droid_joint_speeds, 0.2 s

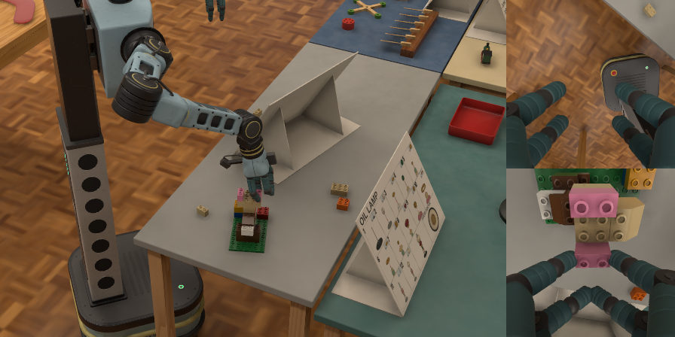R joints 55 118 -84 129 -103 49 132, 300 -479 147, 23 -8 -97, 41 91 2, 25, tips 18 -18 131, 19 23 131, -19 5 126, -19 -5 126. L joints 116 67 -102 122 -76 95 -46, 392 250 311, 0 0 -100, -18 -98 0, 44, tips 18 30 131, 19 -30 131, -19 -30 131, -19 30 131. Torso joints 721. Base. Camera -258 -1931 1429, 27 74 -61, 94 -33 1

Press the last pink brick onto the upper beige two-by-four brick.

[0.00, 0.02, 0.01, 0.01, 0.02, 0.01, -0.02, 0.91, -0.001, -0.017, 0.010, 0.000, 0.020, 0.020, 0.000, 0.014, 0.009, 0.000, -0.015, 0.014, 0.00, 0.01, 0.00, 0.01, 0.00, 0.00, 0.00, 0.61, 0.000, 0.000, 0.000, 0.000, 0.000, 0.000, 0.000, 0.000, 0.000, 0.000, 0.000, 0.000, 0.000, 0.000, 0.000, 0.00]
